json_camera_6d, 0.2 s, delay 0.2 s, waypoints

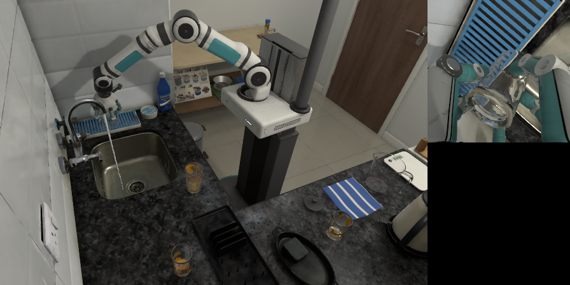R -521 -139 1387, -24 53 81, 8 84 -53, 56, tips 0 -34 144, 36 -13 145, 21 33 145, -20 28 144, -35 -12 144. Base. Camera 1804, 5 -75 -66
{"arm": {"position": [-0.521, -0.139, 1.387], "rotation": [0.968, 0.057, 0.243, 0.083, 0.845, -0.528], "gripper": 0.056, "thumb": [0.000, -0.034, 0.144], "index": [0.036, -0.013, 0.145], "middle": [0.021, 0.033, 0.145], "ring": [-0.020, 0.028, 0.144], "little": [-0.035, -0.012, 0.144]}, "base": [0.000, 0.000, 0.000]}

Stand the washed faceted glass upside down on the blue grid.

{"arm": {"position": [-0.622, -0.144, 1.389], "rotation": [0.880, 0.415, 0.231, -0.192, 0.756, -0.626], "gripper": 0.041, "thumb": [0.000, -0.012, 0.134], "index": [0.007, 0.009, 0.127], "middle": [0.014, -0.003, 0.128], "ring": [-0.005, -0.004, 0.125], "little": [-0.010, -0.003, 0.132]}, "base": [0.000, 0.000, 0.000]}
